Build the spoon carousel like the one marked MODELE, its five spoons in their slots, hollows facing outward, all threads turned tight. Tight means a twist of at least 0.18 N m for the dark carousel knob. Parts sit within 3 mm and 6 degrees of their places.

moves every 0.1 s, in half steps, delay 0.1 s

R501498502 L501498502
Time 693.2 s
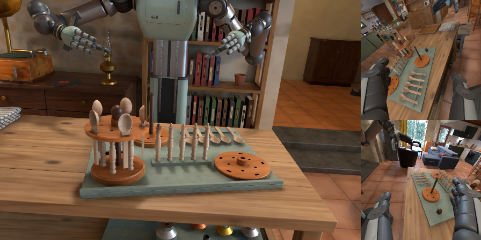C520 R423539532593530481488477403126t500425645i523574647m500574647r477574647e346525621 L536537548427541445461542582126t500576645i523426647m500426647r477426647e600551646

Li500498499r500498499
Li500490495r500490495
Li500486493r500486493
Li500480489r500480489
Li500484491r500484491
Li500487491r500487491
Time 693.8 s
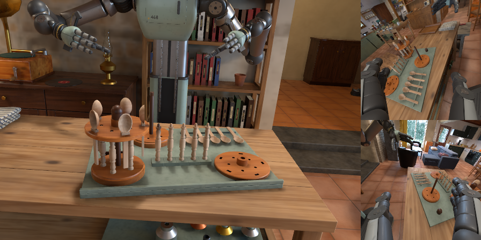C520 R423539532593530481488477403126t500425645i523574647m500574647r477574647e346525621 L537537548427541445461542582126t500576645i523409638m500426647r477409638e600551646

Li500491492r500491492
hold
hold
Ri500503499r500503499
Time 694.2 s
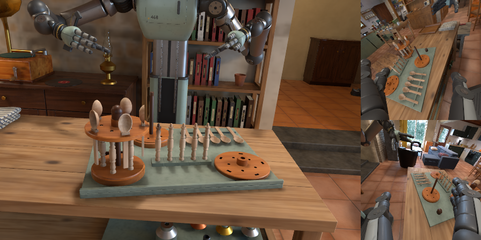C520 R423539532593530481488477403126t500425645i523574647m500574647r477574647e346525621 L537537548427541445461542582126t500576645i523399630m500426647r477399630e600551646

Ri500511495r500511495 Li500499500r500499500
Ri500517491r500517491
Ri500519489r500519489
Ri500514491r500514491
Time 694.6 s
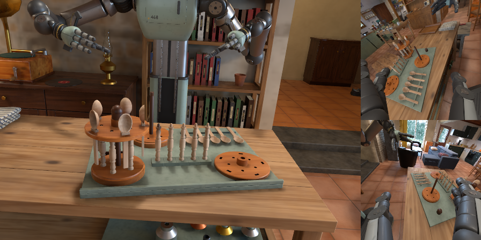C520 R423539532593530481488477403126t500425645i523588640m500574647r477588640e346525621 L536537548427541445461542582126t500576645i523397629m500426647r477397629e600551646

Ri500512491r500512491
Ri500509493r500509493
hold
Ri500504497r500504497
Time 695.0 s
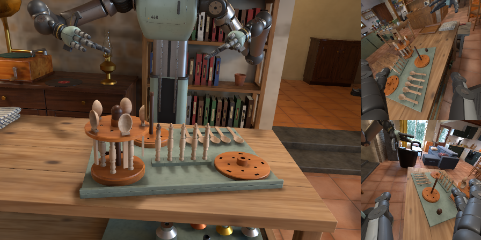C520 R423539532593530481488477403126t500424645i523600631m500574647r477600631e346525621 L536537548427541445461542582126t500576645i523398629m500426647r477398629e600551646

B502503497
B506512489
L502500500 B512524479
B519535469
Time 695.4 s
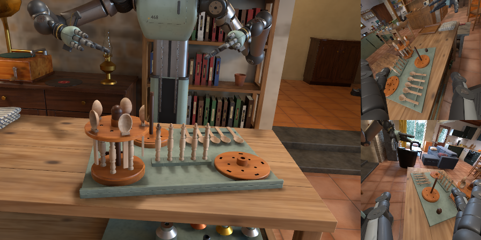C520 R422539532593530479485477404126t500424645i523603629m500574647r477603629e350525623 L536536546426541446463542583126t500576645i523398629m500426647r477398629e605551639

B524543461
B527549456
B529552453
B530552452
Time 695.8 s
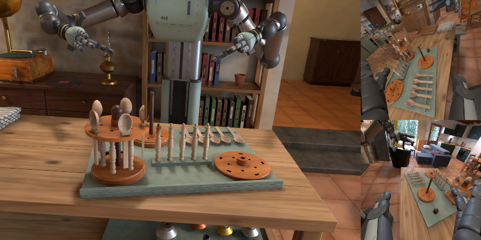C520 R427538526590530468474477406126t500424645i523603629m500574647r477603629e366525626 L542537526420540456473541587126t500576645i523398629m500426647r477398629e621551609

B529551453
B526547456
B521539464
B516530472
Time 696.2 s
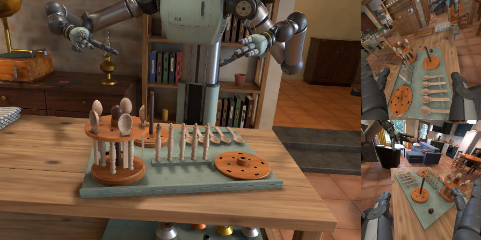C520 R431539520584531454460477411126t500424645i523603629m500574647r477603629e383525629 L544537502414540469487541590126t500576645i523398629m500426647r477398629e633551577

B511520482
B504508492
hold
hold
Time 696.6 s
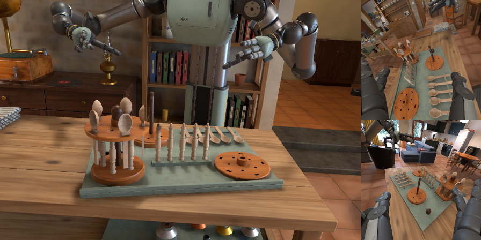C520 R431539519582530452457477413126t500424645i523603629m500574647r477603629e387525629 L544537497413541472490541591126t500576645i523398629m500426647r477398629e635551569

hold
hold
hold
hold
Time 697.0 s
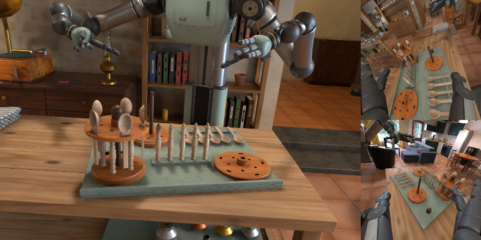C520 R430539520582530452457477413126t500424645i523603629m500574647r477603629e387525629 L543537498413541471490542590126t500576645i523398629m500426647r477398629e635551569

hold
hold
hold
L500498502
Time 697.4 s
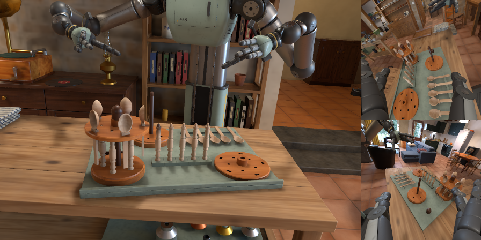C520 R430539519582530452457477413126t500424645i523603629m500574647r477603629e387525629 L543537498413541471490542590126t500576645i523398629m500426647r477398629e635551569

L498498500498502500500
L494498501494504499500
L488496501492508499500
L484496502490510499500e492504479
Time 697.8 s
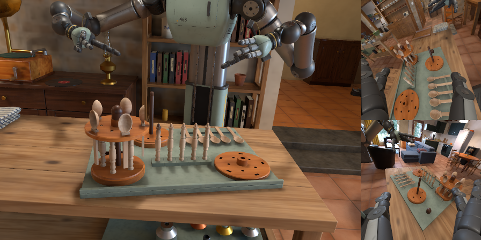C520 R430539519582530452457477413126t500424645i523603629m500574647r477603629e387525629 L542536498413540473493545589126t500576645i523398629m500426647r477398629e635551568

L480496502486512499500e488508477
L474494503484514498500e489506473
L470492503482516498500e489504467
L468492503478520496500e486504463
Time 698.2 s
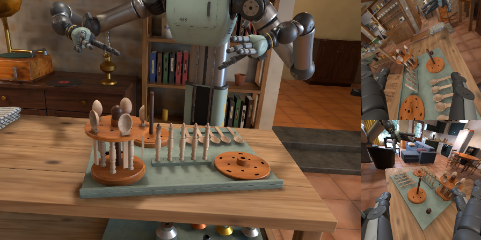C520 R430539519582530452457477413126t500424645i523603629m500574647r477603629e387525629 L537536498411539477501554584126t500576645i523398629m500426647r477398629e633553562

L464492504474522497500e486502459
L460490506472524497500e484500457
L458490506469524495500e481500454
L457490508467526495500e481498450
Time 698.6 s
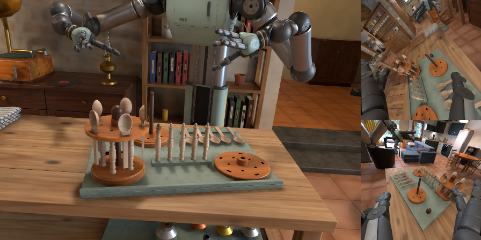C520 R430539519582530452457477413126t500424645i523603629m500574647r477603629e387525629 L528534499409537485516569570126t500576645i523398629m500426647r477398629e629553553

L453492511463530496500e481494448
L453492511461530494500e481492446
L453492511457532494500e478488442
L453494513455534494500
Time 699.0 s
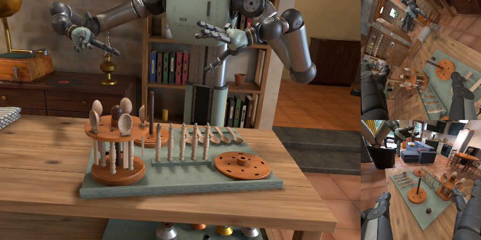C520 R430539519582530452457477413126t500424645i523603629m500574647r477603629e387525629 L516533501408539495534586538126t500576645i523398629m500426647r477398629e625551541

L453496515453536493500
L455498514451536493500
L459500514449538493500e476472442
L463502514447540491500e480464440
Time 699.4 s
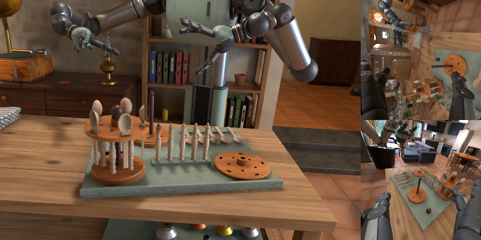C520 R430539519582530452457477413126t500424645i523603629m500574647r477603629e387525629 L507533503410543504543590499126t500576645i523398629m500426647r477398629e620546528

L465504513443542492500e478460440
L467506511439544492500e476458444
L473506507437546492500e479456446
L478508504435548494500e479454452
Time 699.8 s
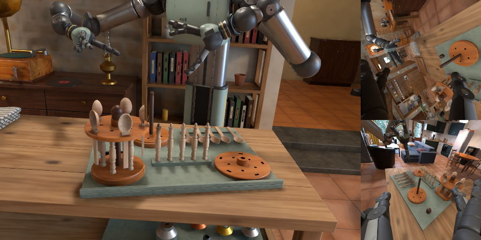C520 R430539519582530452457477413126t500424645i523603629m500574647r477603629e387525629 L499534506416553511540575447126t500576645i523398629m500426647r477398629e615537515

L482508502437548494500e482452456
L486506499437550494500e482450458
L489506495439550494500e482450462
L493506491439552496500e483448466
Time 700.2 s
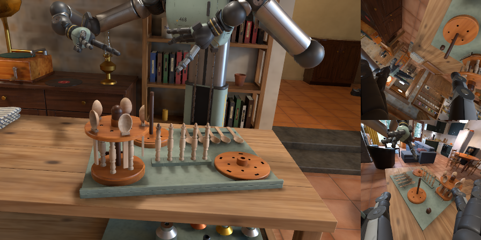C520 R430539519582530452457477413126t500424645i523603629m500574647r477603629e387525629 L495537505423563514515538409126t500576645i523398629m500426647r477398629e611526506

L497506488439552494500e487448469
L501506486441552494500e485448471
L504506481443552494500e492448477
L508508477443552492500e492446479
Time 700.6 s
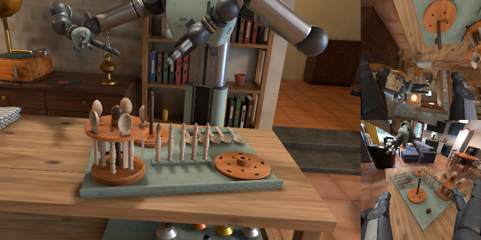C520 R430539519582530452457477413126t500424645i523603629m500574647r477603629e387525629 L495539501432573511472489405126t500576645i523398629m500426647r477398629e609514500

L511506473447550491500e494446482
L515504470449550489500e494446484
L519504468449550489500e497446488
L521502466452550487500e497446490
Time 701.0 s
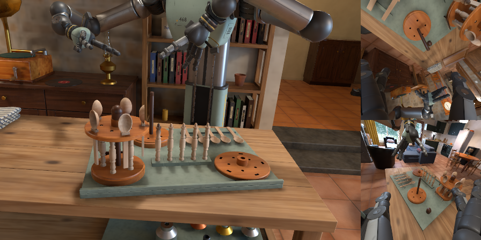C520 R430539519582530452457477413126t500424645i523603629m500574647r477603629e387525629 L497541495440580506441461429126t500576645i523398629m500426647r477398629e609502497

L525500463454548486500e493448491
L526500461456546486500e497452494
Re500498496 L528498461460546484500e500450498
L530494461462544484500e498450500
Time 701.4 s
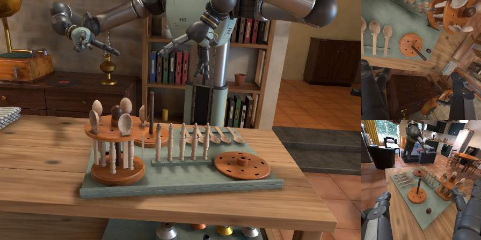C520 R430539519582530452457477413126t500424645i523603629m500574647r477603629e387525629 L502541486450586497418451470126t500576645i523398629m500426647r477398629e609491496

L532494461464542483500e504454502
L534492460468540483500e506458503
L534490462470536483500e502462504
L534490462472534483500e507462505
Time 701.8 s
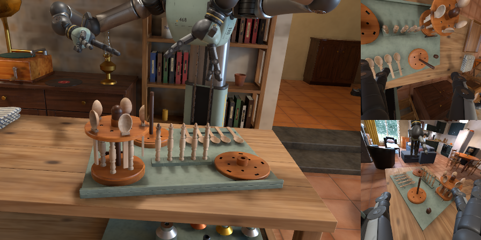C520 R430539519582530452457477413126t500424645i523603629m500574647r477603629e387525630 L510540476459590488409461514126t500576645i523398629m500426647r477398629e610481497

L535490464474534484500e507466507
L535488466476532484500e507470507
L535488468480528484500e503472506
L531488473483524486500e501474506
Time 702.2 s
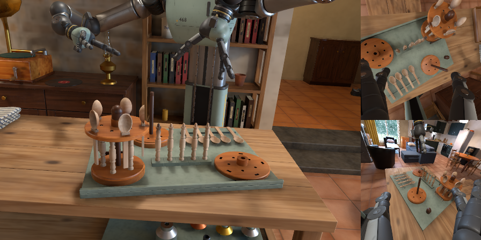C520 R430539519582530452457477413126t500424645i523603629m500574647r477603629e387525630 L517538468466592480412477542126t500576645i523398629m500426647r477398629e612474499

L530488475485522487500e503474508
L528488477485522487500e505478508
L526488481487520487500e505484506
L524490484489516489500e500486504
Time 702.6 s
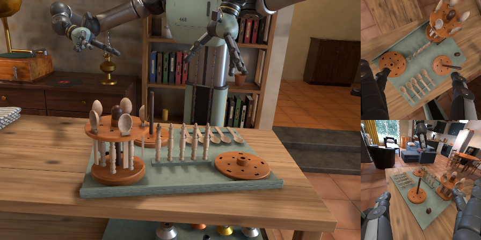C520 R430539519582530452457477413126t500424645i523603629m500574647r477603629e387525630 L523536462471592475419491558126t500576645i523398629m500426647r477398629e613469501

R502498502 L521492486491512491500e500486504
L517490488493510493500e502488504
L515492490495508494500e500492502
L511494493496506496500e500494502
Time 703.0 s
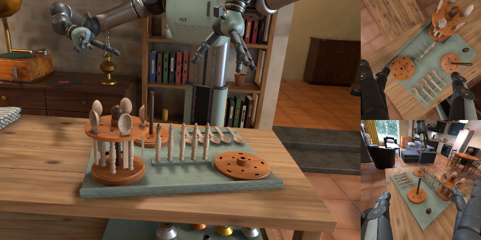C520 R430539519582530452457477413126t500424645i523603629m500574647r477603629e387525629 L527534459474592472424498565126t500576645i523398629m500426647r477398629e614467502

L508498497498504498500
hold
hold
hold
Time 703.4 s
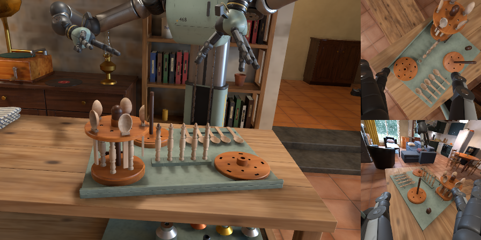C520 R430539519582530452457477413126t500424645i523603629m500574647r477603629e387525629 L528534458474592472425499566126t500576645i523398629m500426647r477398629e615466502

hold
L502498504
hold
L502496504
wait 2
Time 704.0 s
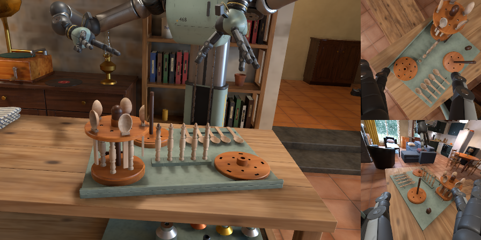C520 R430539519582530452457477413126t500424645i523603629m500574647r477603629e387525629 L528534459474592472425499566126t500576645i523398629m500426647r477398629e615466503

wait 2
R502498502498500502500
R504498502494498505500
R504498502493496507500
R504496502489494509500
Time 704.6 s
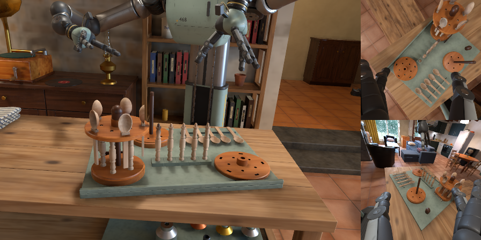C520 R431539519582531452460472413126t500424645i523603629m500574647r477603629e387524629 L528534459474592472425499566126t500576645i523398629m500426647r477398629e615466503

R504496500485494514500
R506496499483492516500
R506496501480490518500
R506496501478488522500
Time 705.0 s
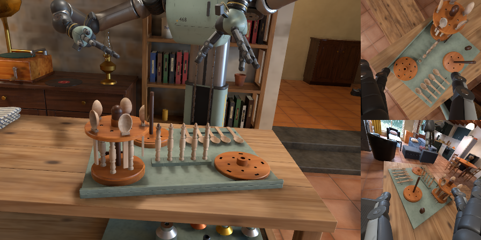C520 R432538519581535453471455416126t500424645i523603629m500574647r477603629e386523628 L528534459474592472425499566126t500576645i523398629m500426647r477398629e615466503

R506496499474488525500
R506494499472486525500
R506494499471484527500
R506494499467482531500
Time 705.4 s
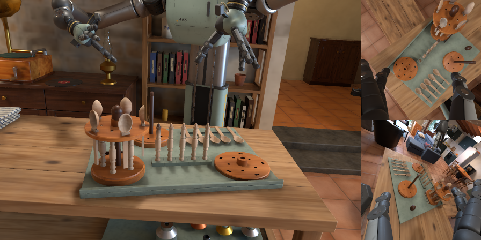C520 R432538518579541454492433426126t500424645i523603629m500574647r477603629e385520627 L528534459474592472425499566126t500576645i523398629m500426647r477398629e615466503

R506496499465478534500
R506496501463476536500
R504494502461476536500
R504494502460474538500
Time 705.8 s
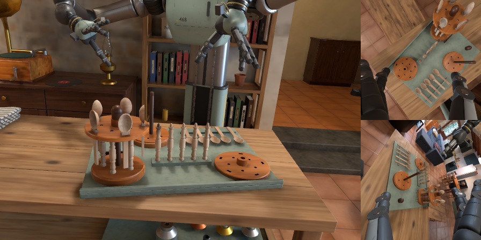C520 R433537518576548455520418446126t500424645i523603629m500574647r477603629e383516625 L528534459474592472425499566126t500576645i523398629m500426647r477398629e615466503

R502494502458472540500
R500496502458468540500e493476491
R500496502458466542500
R498494502456466545500
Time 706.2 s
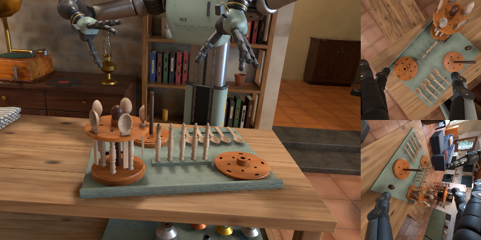C520 R433536518569557456558420488126t500424645i523603629m500574647r477603629e382511624 L528534459474592472425499566126t500576645i523398629m500426647r477398629e615466503

R496494502456464547500e493472491
R494494503457460549500
R494494505455458549500
R493496507457458549500e496478498
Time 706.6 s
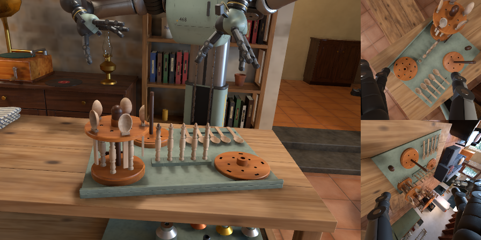C520 R431536518562565455578444528126t500424645i523603629m500574647r477603629e381506624 L528534459474592472425499566126t500576645i523398629m500426647r477398629e615466503

R490494505459456548500e496474498
R488492505461454548500e496472496
R488494505461454550500e496474496
R486494505461452552500e498478502 L502498502
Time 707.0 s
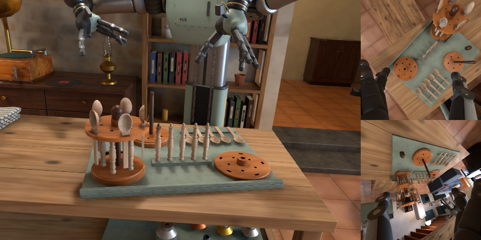C520 R427535519551573453571495570126t500424645i523603629m500574647r477603629e380500625 L528534459474592472425499566126t500576645i523398629m500426647r477398629e615466503

R487494507465452550500e498478500
R485492508467452550500e498478500
R483492508467450552500e498482500
R483492510469450551500e496480500
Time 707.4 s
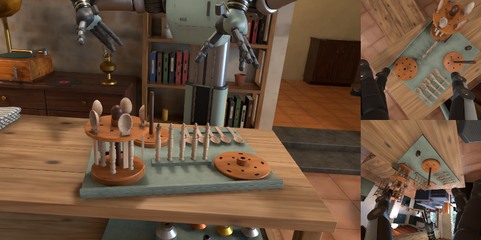C520 R424534520541577452540532586126t500424645i523603629m500574647r477603629e380495626 L528534459474592472425499566126t500576645i523398629m500426647r477398629e615466503

R485492510473452549500e498482502
R483490508475452549500e500480504
R483492510476452547500e499480506
R483492510478454546500e503484508
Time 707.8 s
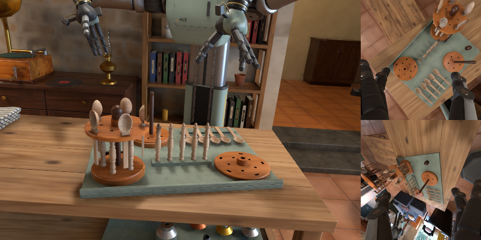C520 R419532521530581450491555583126t500424645i523603629m500574647r477603629e379490628 L528534459474592472425499566126t500576645i523398629m500426647r477398629e615466503

R483492510480454546500e501484506
R483490510482454544500e501486506
R483490508484456544500e500488504
R485492510486458542500e501488506
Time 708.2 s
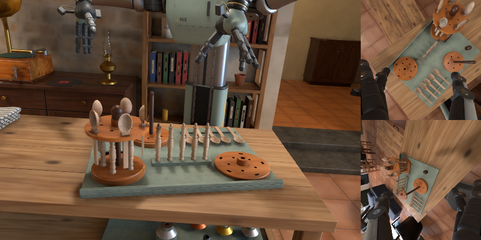C520 R414531523519583447440553561126t500424645i523603629m500574647r477603629e380487630 L528534459474592472425499566126t500576645i523398629m500426647r477398629e615466503

R485492510488460539500e502490504
R487490509490464537500e502490502
R487492509491466535500e500492504
R487492507491466535500e501488508
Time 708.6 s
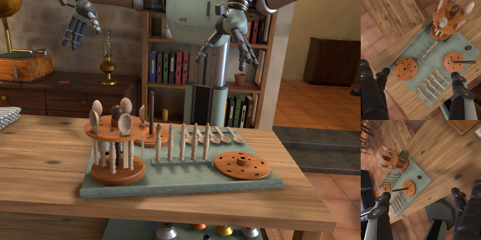C520 R410529525512583445414536536126t500424645i523603629m500574647r477603629e380485632 L528534459474592472425499566126t500576645i523398629m500426647r477398629e615466503

R489492507493468531500
R491492507495472529500
R493494507495476527500
R493494507496478522500
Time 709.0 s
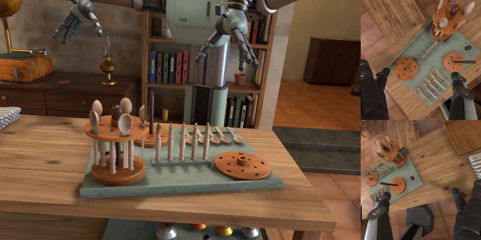C520 R408528525506583444403519518126t500424645i523603629m500574647r477603629e380484634 L528534459474592472425499566126t500576645i523398629m500426647r477398629e615466503

R493494507496480520500
R495494507498482518500e500492504
R497494506498484516500
R496496504499488512500
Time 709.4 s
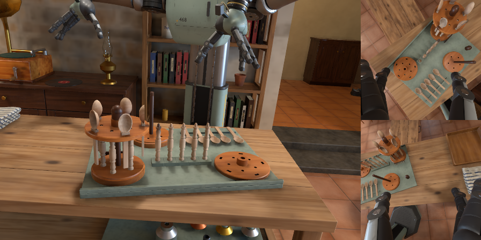C520 R406527527502582443400504502126t500424645i523603629m500574647r477603629e380483636 L528534459474592472425499566126t500576645i523398629m500426647r477398629e615466503

R498498504499492510500
R498496502499494506500
hold
R502498502500500502500
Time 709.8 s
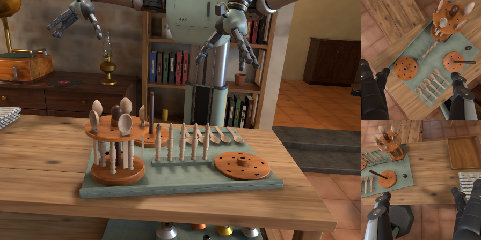C520 R406527527502582443400501498126t500424645i523603629m500574647r477603629e380483636 L528534459474592472425499566126t500576645i523398629m500426647r477398629e615466503

R502498502500500502500
hold
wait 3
R503498506
hold
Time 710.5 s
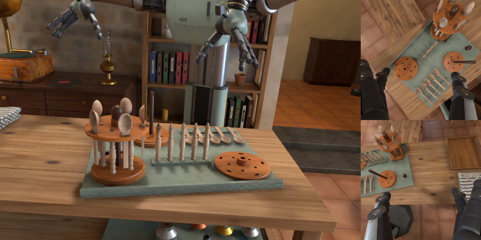C520 R406527527501582443400500498126t500424645i523603629m500574647r477603629e380483636 L528534459474592472425499566126t500576645i523398629m500426647r477398629e615466503

hold
hold
L500520496t500497500m500504500e494500497
L497546490t500493500m500507500e491508493
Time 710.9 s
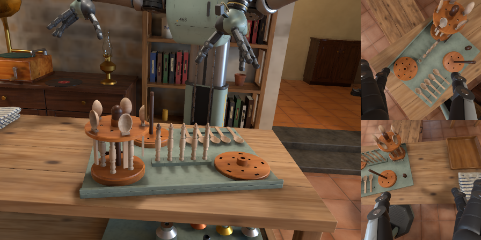C520 R406527527501582443400500498126t500424645i523603629m500574647r477603629e380483636 L528534459474592472425499566126t500575645i523398629m500426647r477398629e615466502

L497566486498500498500t500490500m500510500
L496578484t500489500m500510500
L494584484t500490500m500511500
L496584484t500492500m500511500
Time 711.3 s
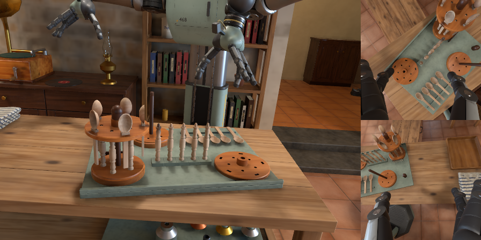C520 R406527527501582443400500498126t500424645i523603629m500574647r477603629e380483636 L526552455475593471425501566106t500563646i523398629m500439647r477398629e612473499

L497574486t500494500m500511500
L497562490t500494500m500511500
L498548496t500494499m500511500
R502498502 L500534500500502500500t500493499m500511500
